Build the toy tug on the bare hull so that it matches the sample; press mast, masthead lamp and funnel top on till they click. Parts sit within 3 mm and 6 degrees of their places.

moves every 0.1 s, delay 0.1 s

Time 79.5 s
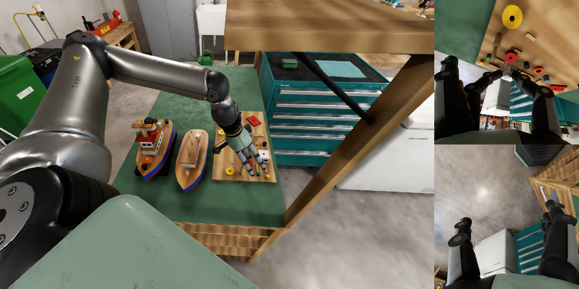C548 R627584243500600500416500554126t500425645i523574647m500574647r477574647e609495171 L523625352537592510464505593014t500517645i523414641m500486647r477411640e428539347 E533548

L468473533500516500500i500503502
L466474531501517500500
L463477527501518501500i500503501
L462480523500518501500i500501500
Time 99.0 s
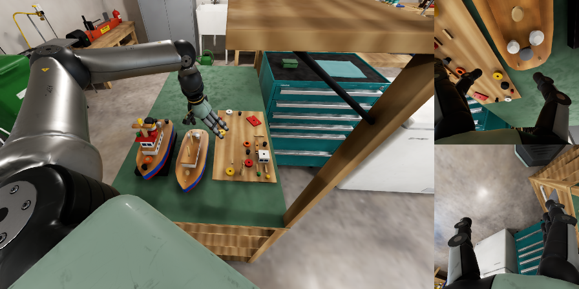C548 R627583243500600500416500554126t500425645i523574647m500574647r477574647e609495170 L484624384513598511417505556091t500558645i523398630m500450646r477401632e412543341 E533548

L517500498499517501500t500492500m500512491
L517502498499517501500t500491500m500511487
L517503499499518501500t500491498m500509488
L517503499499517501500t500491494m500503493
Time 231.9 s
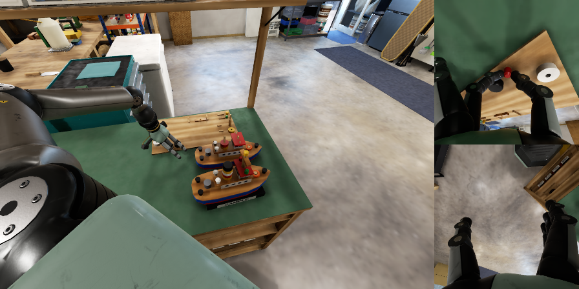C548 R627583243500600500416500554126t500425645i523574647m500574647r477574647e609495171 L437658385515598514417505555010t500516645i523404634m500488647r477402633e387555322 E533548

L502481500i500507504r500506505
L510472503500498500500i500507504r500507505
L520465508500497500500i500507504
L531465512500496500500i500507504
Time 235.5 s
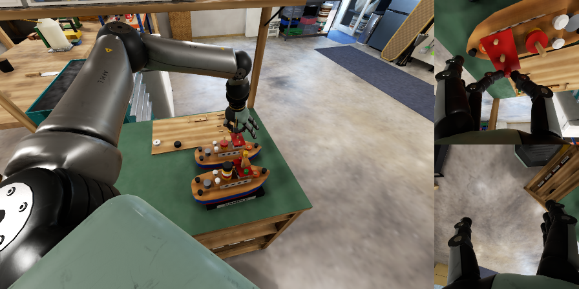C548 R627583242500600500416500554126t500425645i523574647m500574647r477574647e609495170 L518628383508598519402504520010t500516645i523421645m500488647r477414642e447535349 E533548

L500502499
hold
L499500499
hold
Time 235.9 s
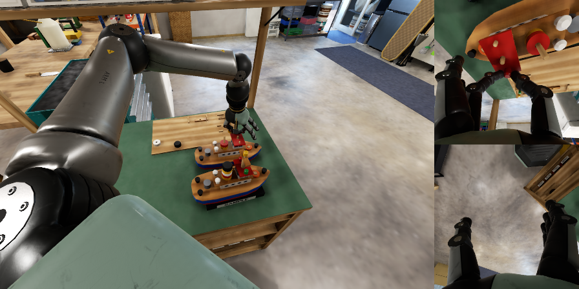C548 R627583242500600500416500554126t500425645i523574647m500574647r477574647e609495170 L518629383508598519402504520010t500516645i523421645m500488646r477414642e447536349 E533548

Lt500495498i500501500m500507498
Lt500499500i500501500m500502500
Lt500501500i500499500m500499500
Li500499500
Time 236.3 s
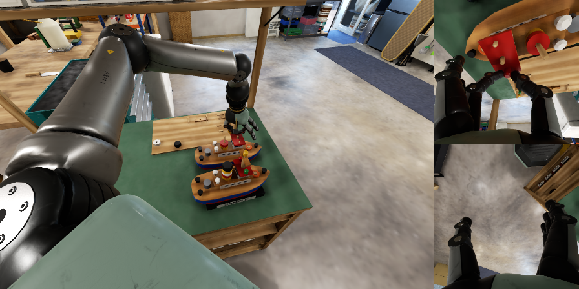C548 R627583242500600500416500554126t500425645i523574647m500574647r477574647e609495170 L518629383508598519402504520011t500516645i523422645m500488647r477414642e447536349 E533548

Lt500501500m500499499
Lt500502500
Lt500505500m500496500
Lt500509500i500491495m500492500r500493495
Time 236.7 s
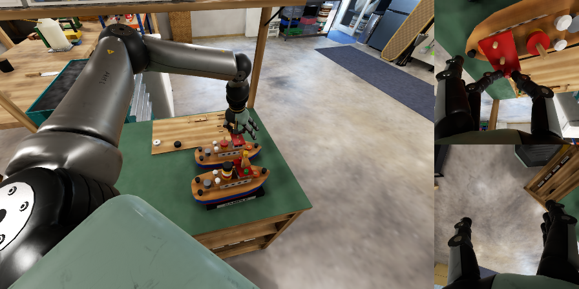C548 R627583242500600500416500554126t500425645i523574647m500574647r477574647e609495170 L518629383508598519402504520014t500517645i523421645m500486647r477414642e447536349 E533548

Lt500513500i500484490m500489500r500489492
Lt500517499i500483489m500488500r500488491
Lt500519499i500487491m500488500r500490492
Lt500510500i500491493m500491500r500493494
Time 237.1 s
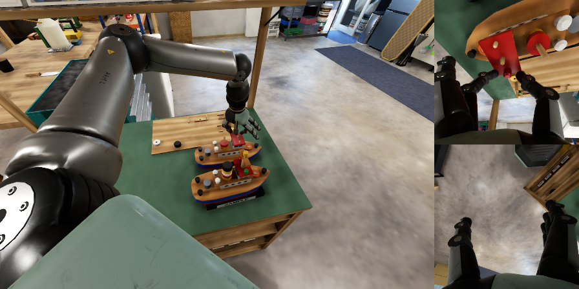C548 R627583242500600500416500554126t500425645i523574647m500574647r477574647e609495170 L518629383508598519402504520035t500529645i523408637m500476647r477405635e447536349 E533548

Lt500502500i500494495
Lt500497501
L499496499
L499489499r500499499
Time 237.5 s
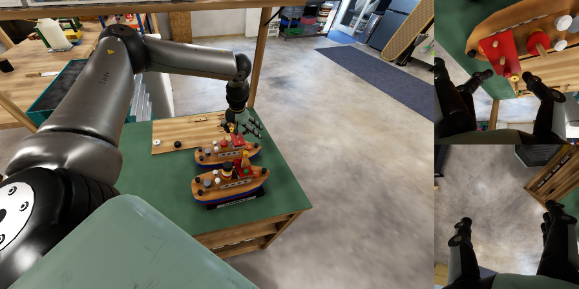C548 R627583242500600500416500554126t500425645i523574647m500574647r477574647e609495170 L518629383508598519402504520051t500537645i523399630m500468647r477398630e447536349 E533548

L494481500500501500500i500499499
L481477501500504501500t500499500
L467478503500508500500
L455489505500511500500
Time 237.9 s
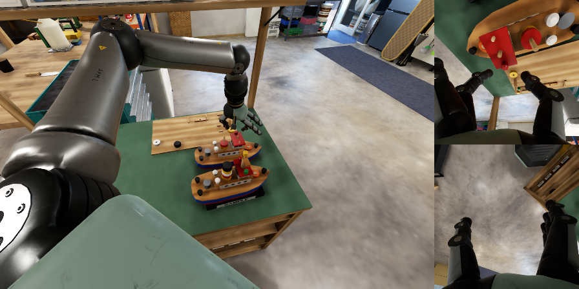C548 R627584242500600500416500554126t500425645i523574647m500574647r477574647e609495170 L515623383508598519403504522050t500535645i523398629m500467647r477398629e442533348 E533548

L450500506500512500500e458502491
L448506506500513500500
L449509505500513500500
L450512505500512501500
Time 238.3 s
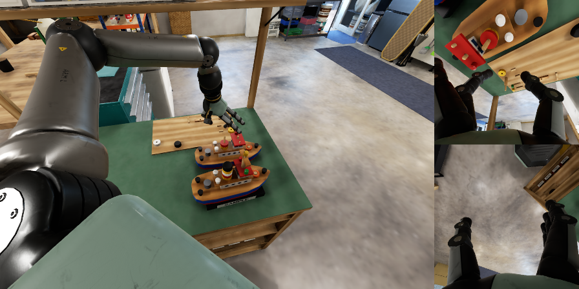C548 R627583242500600500416500554126t500425645i523574647m500574647r477574647e609495170 L493622386512598517409504542050t500535645i523397629m500467647r477397629e418535342 E533548

L451514505500512501500
L451514505500512500500
L451515505500512500500
L452516505501512501500
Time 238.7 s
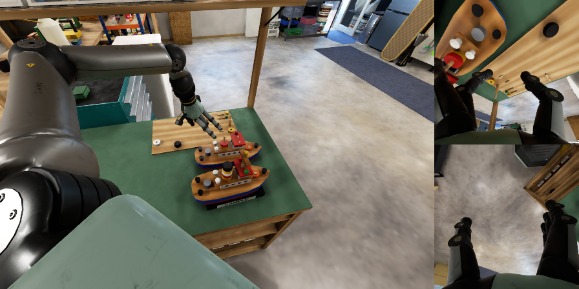C548 R627583243500600500416500554126t500425645i523574647m500574647r477574647e609495170 L471628388515598514419504558050t500535645i523397629m500467647r477397629e402542334 E533548

L452517505501512501500
L454517504500509500500
L453518504500505500500
L454518504501502501500
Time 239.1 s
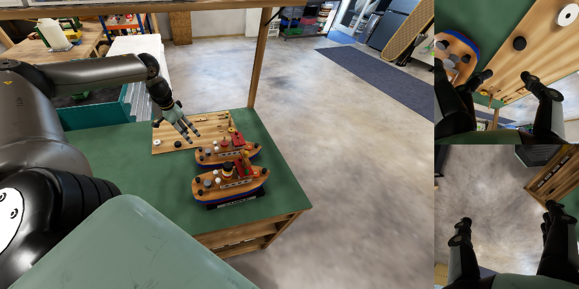C548 R627583243500600500416500554126t500425645i523574647m500574647r477574647e609495170 L453635390517598512428504569050t500535645i523397629m500467647r477397629e394547329 E533548

L454519504
L454520504
L459519504
L466517502
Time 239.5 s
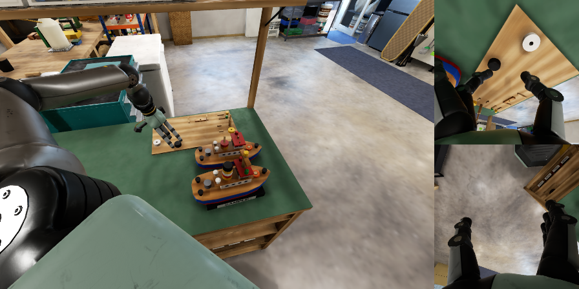C548 R627583243500600500416500554126t500425645i523574647m500574647r477574647e610495170 L433644392516598512429503571050t500535645i523397629m500467647r477397629e387552322 E533548

L474513502
L484509501
L493504500
L497501498
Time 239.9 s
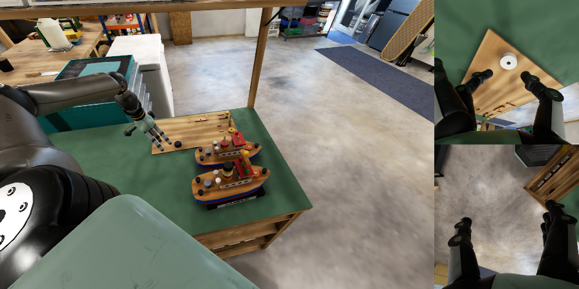C548 R627583243500600500416500554126t500425645i523574647m500574647r477574647e610495171 L421651393516598512429503571050t500535645i523397629m500467647r477397629e386553320 E533548

hold
hold
hold
L501502499
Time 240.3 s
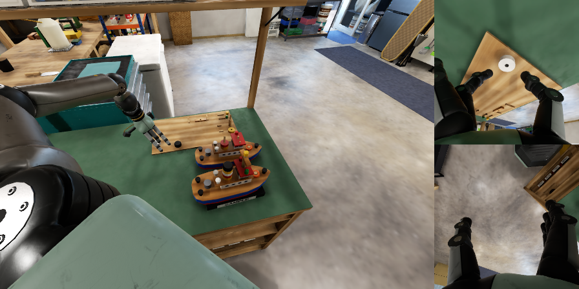C548 R627583243500600500416500554126t500425645i523574647m500574647r477574647e610495171 L420651393516598512429503571050t500535645i523397629m500467647r477397629e385554320 E533548

L501505499500501499500
L501508498
L501510498501501500500
L501510499
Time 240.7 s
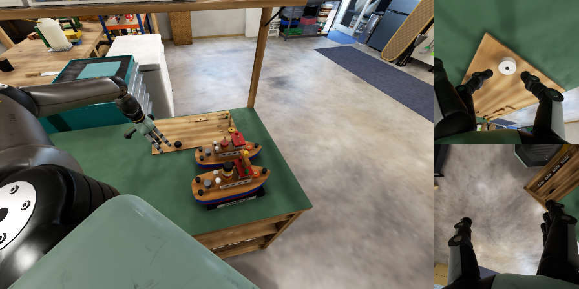C548 R627583243500600500416500554126t500425645i523574647m500574647r477574647e610495171 L421655393517598512430504571050t500535645i523397629m500467647r477397629e386554320 E533548

L501508499
L501506499
L500504498
hold
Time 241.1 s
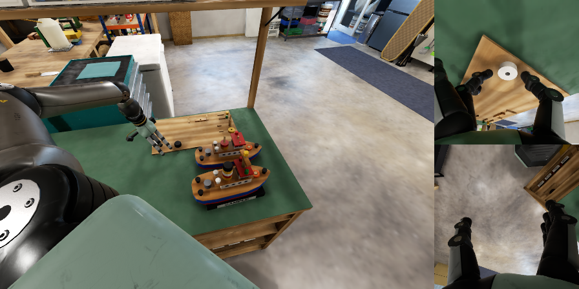C548 R627583243500600500416500554126t500425645i523574647m500574647r477574647e610495170 L421659393517598513430503572050t500535645i523397629m500467647r477397629e387554321 E533548

hold
L500499499
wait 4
L499499499
L499498499
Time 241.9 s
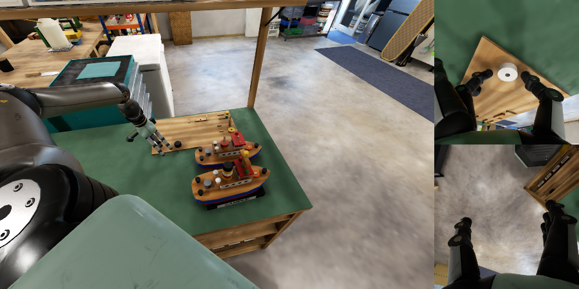C548 R627583243500600500416500554126t500425645i523574647m500574647r477574647e610495171 L421659393517598513430503572050t500535645i523397629m500467647r477397629e387554322 E533548

hold
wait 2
Lt500496500m500504500
Lt500495500m500505500
Lt500494500m500505500
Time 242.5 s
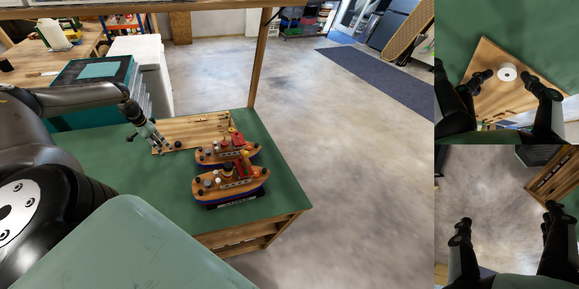C548 R627583243500600500416500554126t500425645i523574647m500574647r477574647e610495171 L421659393517598513430503572047t500534645i523397629m500469647r477397629e387554321 E533548

Lt500494500m500505500
Lt500494500m500505500
Lt500494500m500505500
Lt500494500m500505500
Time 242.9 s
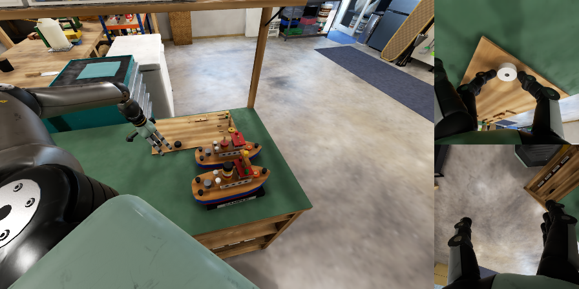C548 R627583243500600500416500554126t500425645i523574647m500574647r477574647e610495171 L421659393517598513430503572035t500527645i523397629m500475647r477397629e387554321 E533548

Lt500498500m500501500
Lt500495498i500502502m500508498r500502502
Lt500491497i500506505m500514496r500505504
Lt500489496m500518494r500506505
Li500506505r500506505
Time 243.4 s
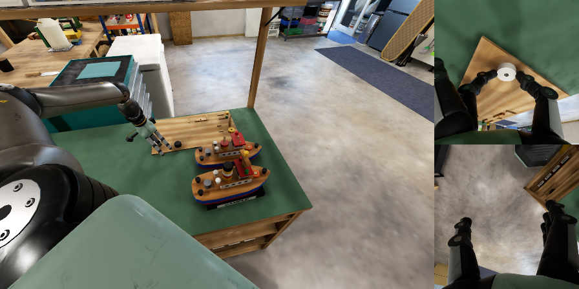C548 R627583243500600500416500554126t500425645i523574647m500574647r477574647e610495171 L421659393517598513430503572031t500525645i523399631m500476647r477399630e387554321 E533548

L501495498t500489497i500506505m500518494r500506505
L503488498i500507505r500507505
L513481496500502500500i500507505r500507505
L527477493500504500500i500507504r500507504
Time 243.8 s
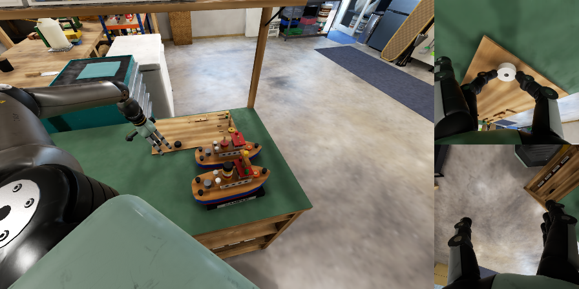C548 R627583243500600500416500554126t500425645i523574647m500574647r477574647e610495170 L422656393517598513430503572030t500524645i523408638m500477647r477408637e386554320 E533548

L537476490500506500500i500507504r500507504
L541475489500506500500r500507504
L543475488500506500500i500506503r500507504
L543476489500507500500i500505503r500507503
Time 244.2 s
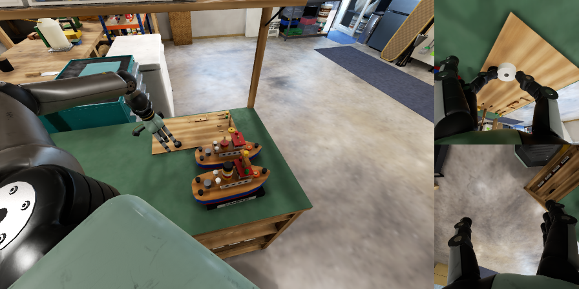C548 R627583243500600500416500554126t500425645i523574647m500574647r477574647e610495171 L438645389518598511437503577030t500524645i523415642m500477647r477416642e388552323 E533548

L543477489499507500500
L544478488499507500500i500503501r500503501
L545478488500507499500
L543478488500507499500
